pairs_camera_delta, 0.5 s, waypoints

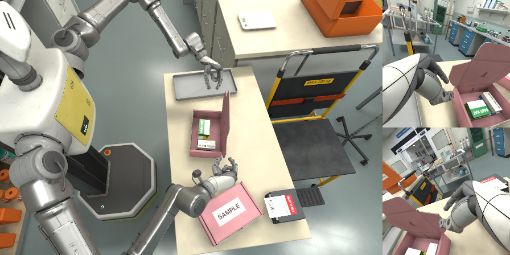R 133 127 818, 11 -54 83, 99 11 -6, 12, tips 15 31 134, 17 70 135, 6 47 80, -11 44 72. L 109 -202 1026, -3 98 21, -100 -3 3, 12, tips 15 -30 134, 17 -70 135, 7 -47 80, -11 -43 71. Base. Camera 1728, 0 -48 -88

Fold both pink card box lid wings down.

R: position x=+0 y=+0 z=-1 rotation rx=-0.3 ry=+0.1 rz=-0.3 grip=-1 thumb thumb_x=-1 thumb_y=+0 thumb_z=+0 index index_x=+0 index_y=+1 index_z=+0 middle middle_x=+0 middle_y=+0 middle_z=+0 ring ring_x=+0 ring_y=+0 ring_z=+0 | L: position x=+55 y=-4 z=-23 rotation rx=-13.0 ry=-1.3 rz=-0.1 grip=+1 thumb thumb_x=+0 thumb_y=-1 thumb_z=+0 index index_x=-1 index_y=-1 index_z=+0 middle middle_x=+0 middle_y=+0 middle_z=+0 ring ring_x=+0 ring_y=-1 ring_z=+1 | base forward=+0 left=+0 turn_left=+0.0
